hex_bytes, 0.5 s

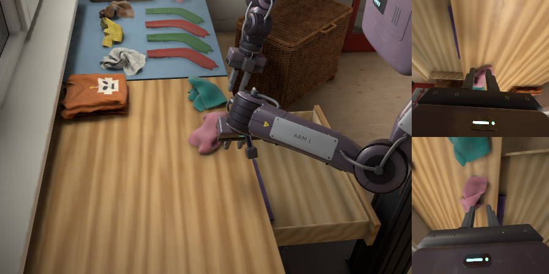R 115 806 1184, -25 95 -18, 95 28 13, 26. L 94 805 918, -9 91 41, -99 -3 -14, 25. Base. Camera 1717, 2 65 76, 100 -3 0

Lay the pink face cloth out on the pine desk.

84390486CAA17499CFC3C7FE800801800800800C6A800800800
